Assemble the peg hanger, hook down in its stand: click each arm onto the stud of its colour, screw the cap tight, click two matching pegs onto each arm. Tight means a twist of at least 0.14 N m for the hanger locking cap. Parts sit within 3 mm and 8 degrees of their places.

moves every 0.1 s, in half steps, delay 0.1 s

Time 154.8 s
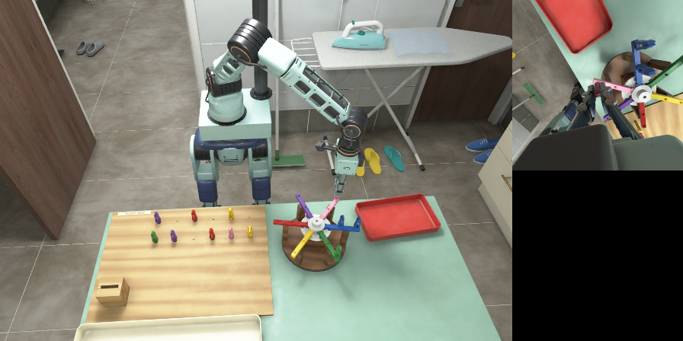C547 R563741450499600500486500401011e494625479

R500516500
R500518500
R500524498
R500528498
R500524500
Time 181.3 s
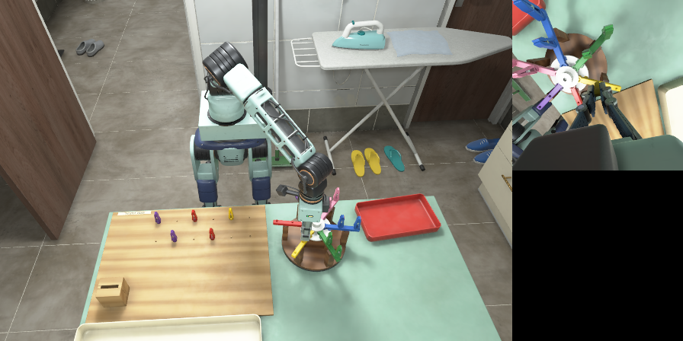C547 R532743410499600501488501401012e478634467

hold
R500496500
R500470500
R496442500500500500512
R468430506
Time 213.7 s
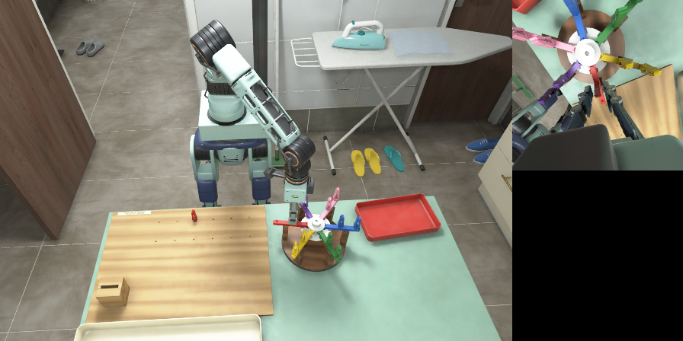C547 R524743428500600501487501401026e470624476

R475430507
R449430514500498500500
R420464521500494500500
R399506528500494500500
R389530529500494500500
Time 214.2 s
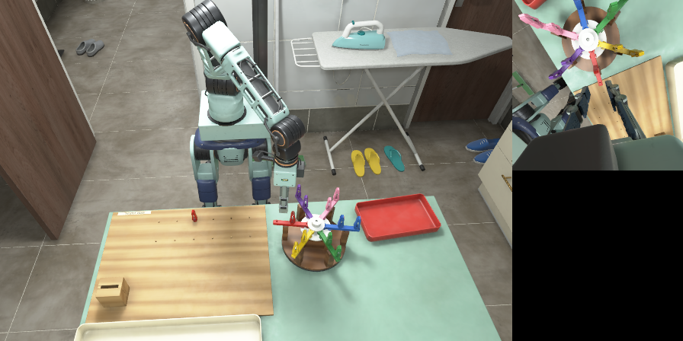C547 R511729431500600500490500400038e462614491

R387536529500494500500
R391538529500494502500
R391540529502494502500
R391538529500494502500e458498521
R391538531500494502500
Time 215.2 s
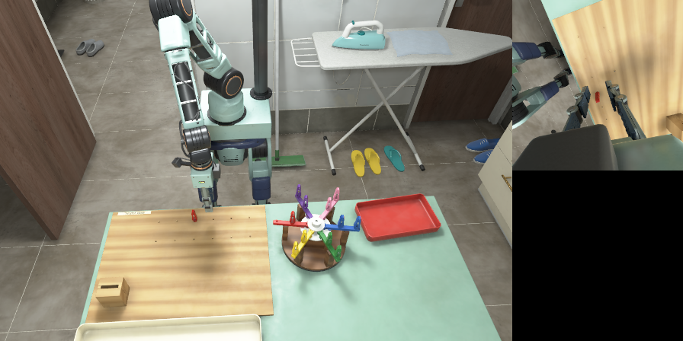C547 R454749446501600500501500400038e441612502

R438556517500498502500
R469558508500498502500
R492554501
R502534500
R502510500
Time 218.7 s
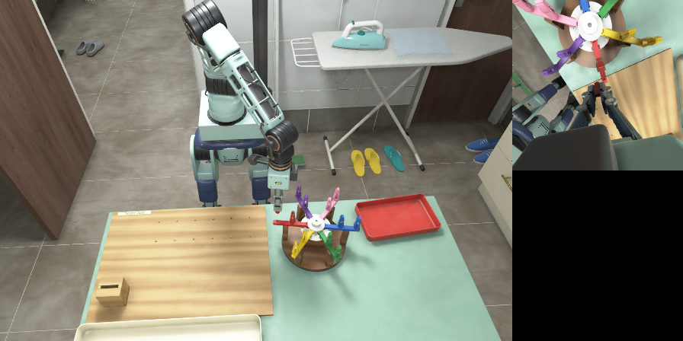C547 R512737434499600499487499401011e465615487

R500500496
R496504484502500500500
R495510472
R495514474502498500500
R498514486
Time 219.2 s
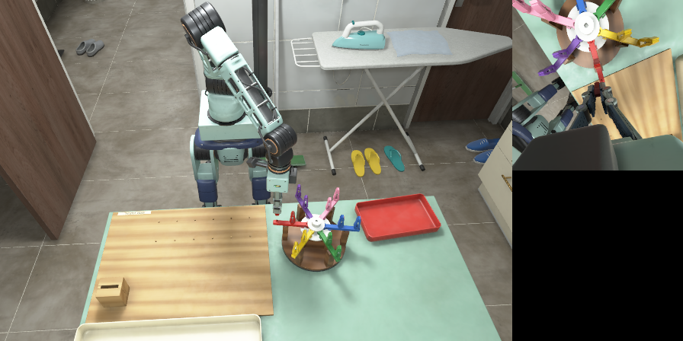C547 R512739430500600501487501401011e464618483

R500514496
R500514500
R500516500
R500516500
R498520500
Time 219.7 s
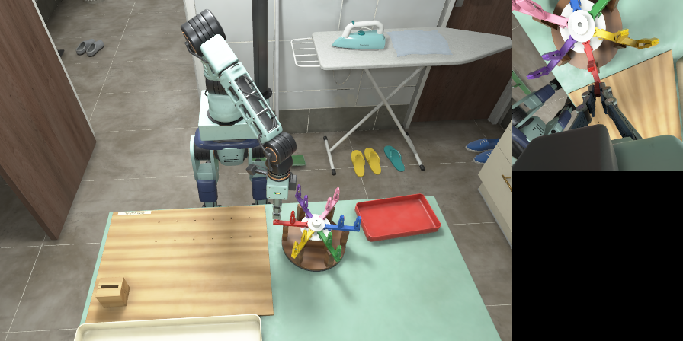C547 R512742429500600501488501401011e464620481

R498524500
R500522500
R500512502
R500498500
R500486500
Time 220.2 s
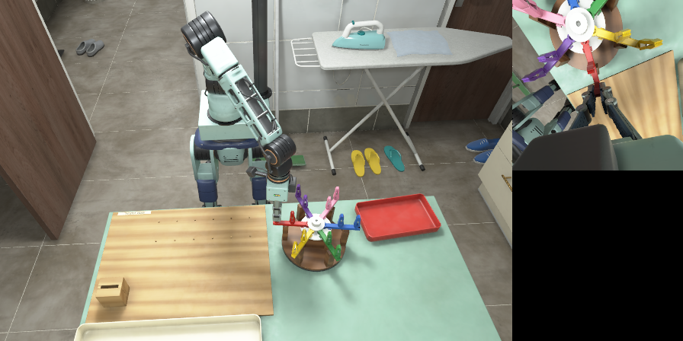C547 R512744429500600501488501401011e465620480

R498486500
hold
hold
hold
R496506500
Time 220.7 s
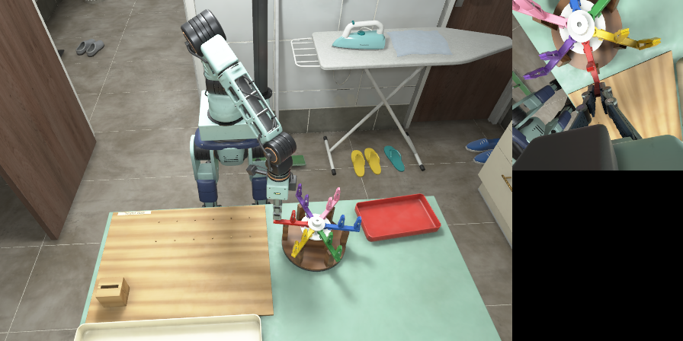C547 R512742429500600501488501401011e464620481

R496512500500500500515
R496510500
hold
hold
R500496500
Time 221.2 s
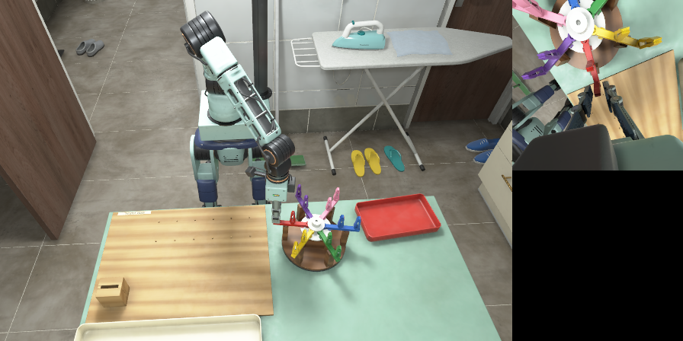C547 R511744429500600501488501401026e464620480

R500472498
R500446498
R500436500
R500442502
R500448500
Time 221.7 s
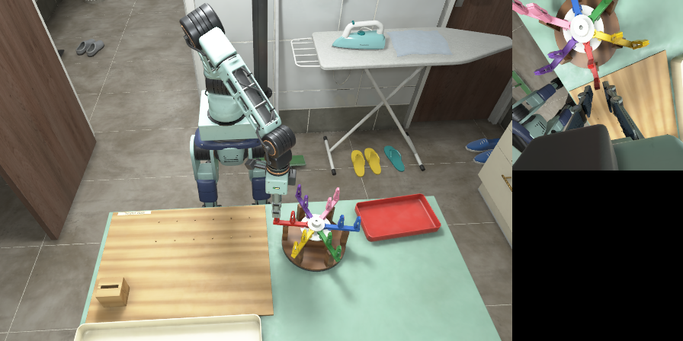C547 R511733429500600501488501401026e463616487

R500450500
R502468500
hold
hold
R498502500
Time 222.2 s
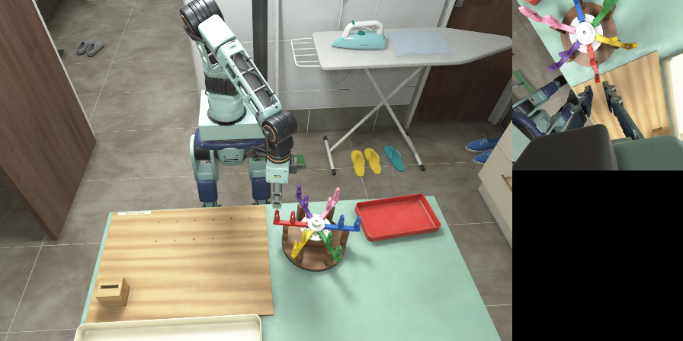C547 R512724429500600501488501401026e463614490

B499501500
B492505501
B479511502
B469517502
B468518502
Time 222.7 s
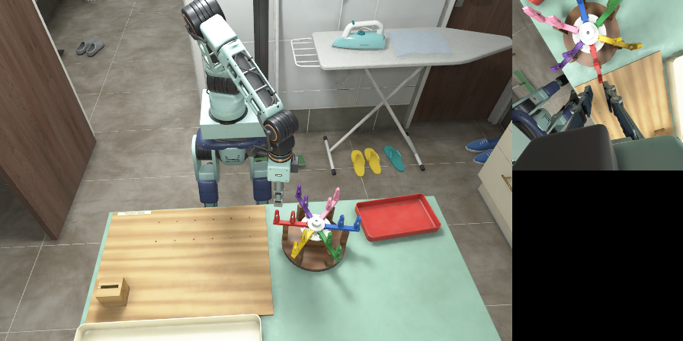C547 R514725435501600502489502401026e467614498

B477513502
hold
hold
hold
hold
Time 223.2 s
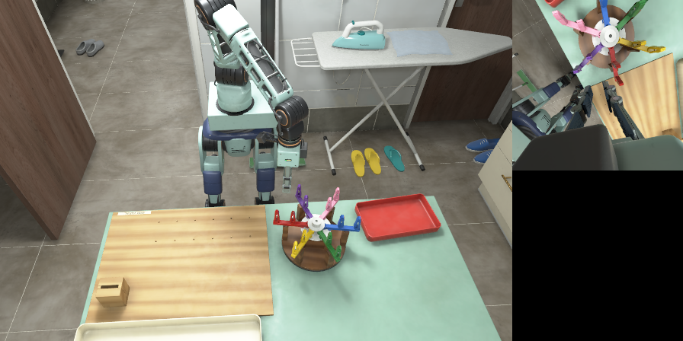C547 R519724443500600501489501401026e471613504

hold
hold
R491504507493514489540
R482510518485528477540
R471514527480538466540
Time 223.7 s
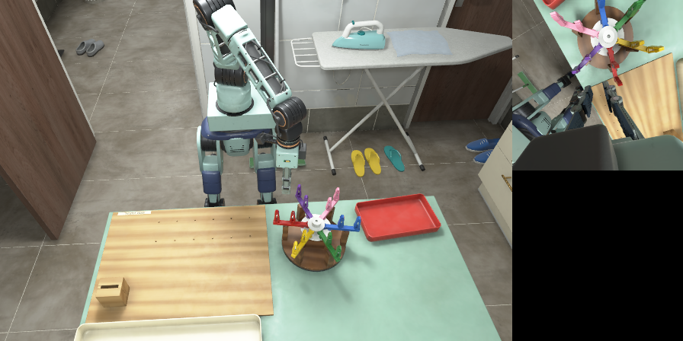C547 R519725443503600499485500401029e470612506

R469520530479544458540
R467536528481544456540
R468556524485540455534
R472568517490532463500
R481572510494520479500
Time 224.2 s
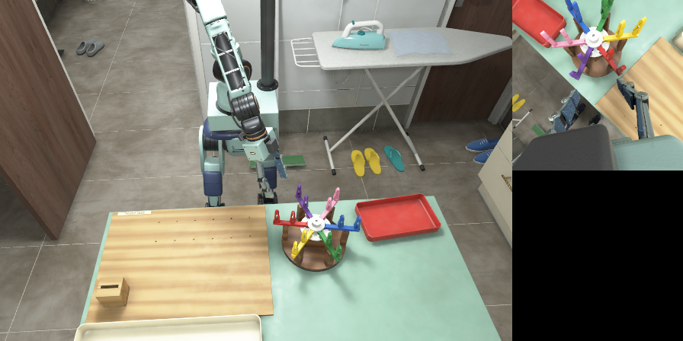C547 R510736451537589473445497417100e452609520

R495568507499508490500
R502552504
R500532502
R500514502500500502500
hold
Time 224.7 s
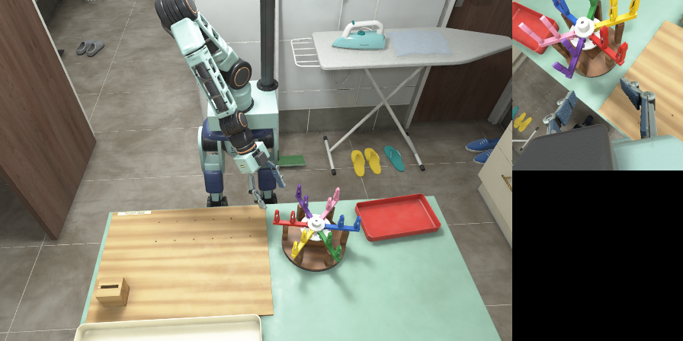C547 R508749452542586469440501420100e444617509

hold
hold
R504508496
R511522489
R522540481
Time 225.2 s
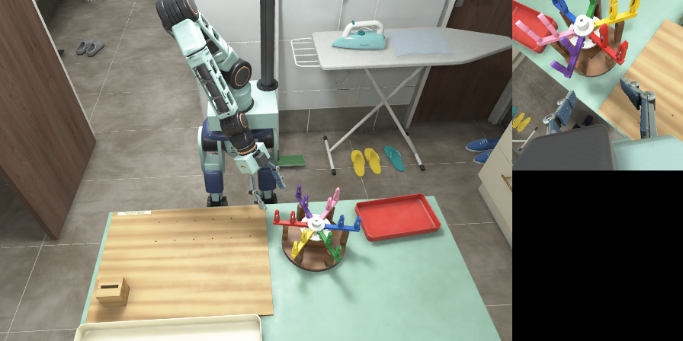C547 R509751452541586469440500420100e445618506

R528556477
R530562477
R528560477498502500500e513554430
R524552481e510550443
R523544485e513540456
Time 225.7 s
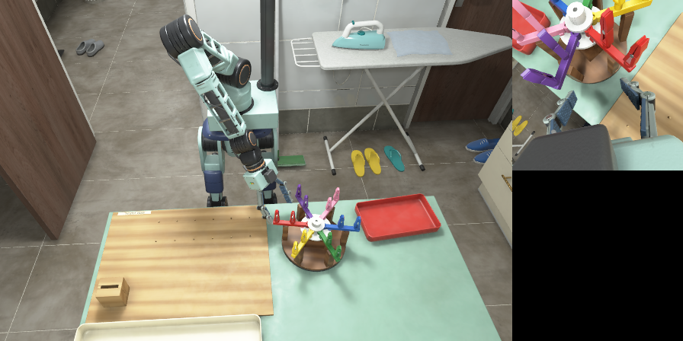C547 R516765446541586469440500420100e448629490

R522530483e519528468
R524518481
R518504482
R513498489
R512494483
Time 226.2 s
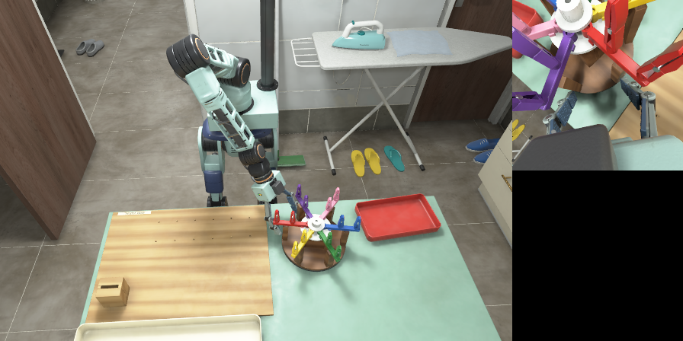C547 R521772442541586469439500421100e453636482

R519494474
R526494463
R531494454
R535496448
R540496441
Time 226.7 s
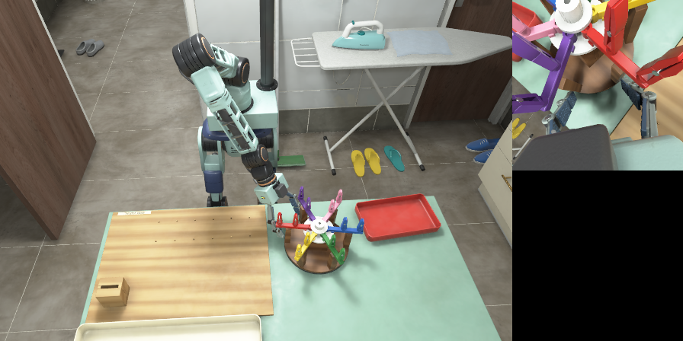C547 R524772438540587471440501420102e459635480

R545494433
R543496437
R543494433
R545494431
R545494431
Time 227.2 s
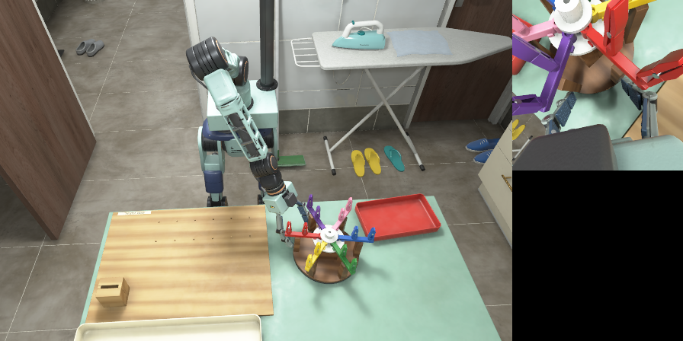C547 R531772429540587472441501419103e466637478

R543492429494506499506
R543492431494508497500
R545492429
R543494431
R541492433
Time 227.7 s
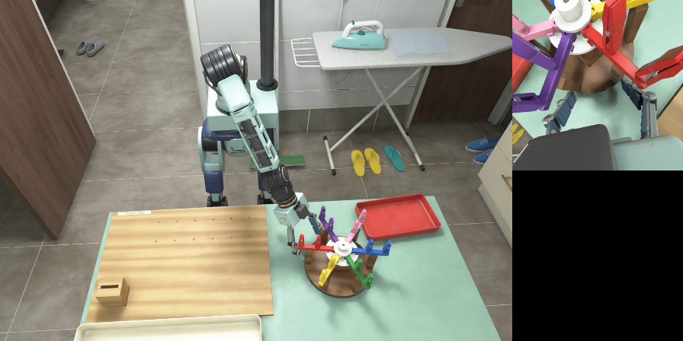C547 R539772418541587473442501419104e476640475

R543492431
R546492427
R543492433
R545490429
R547490429
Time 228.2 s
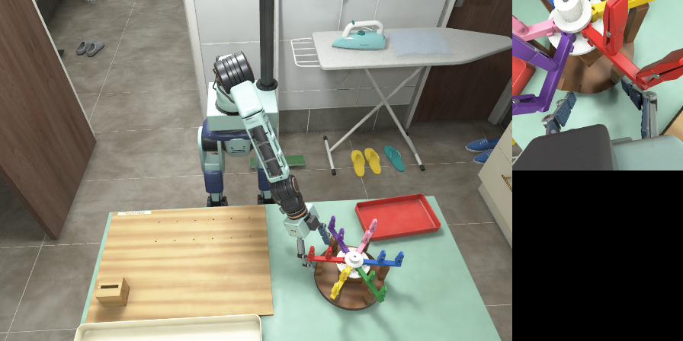C547 R546773408541587473443501418104e484645473

R541492433
R543490431
R541490433
R545492431
R541490431
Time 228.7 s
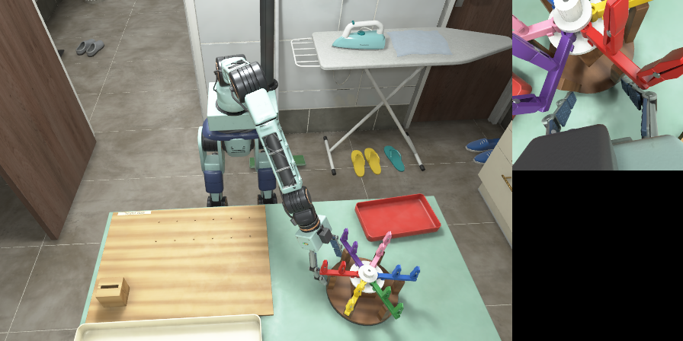C547 R555773396541587472442501418103e494653470

R543488431
R545488429
R545488431e550538501
R545488431
R539490437
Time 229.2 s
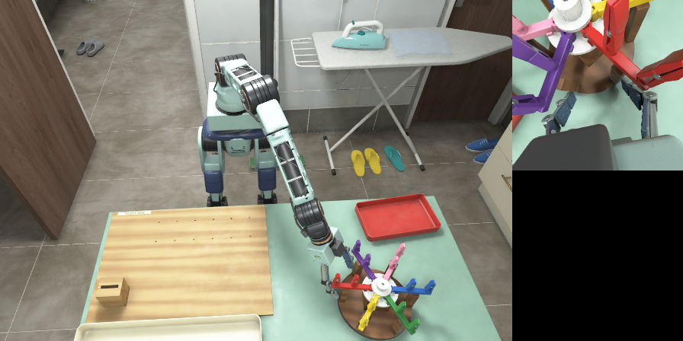C547 R562773385540588474443502418103e504664468

R534488446491512493510
R519488468
R505488487
R489490505
R483494508
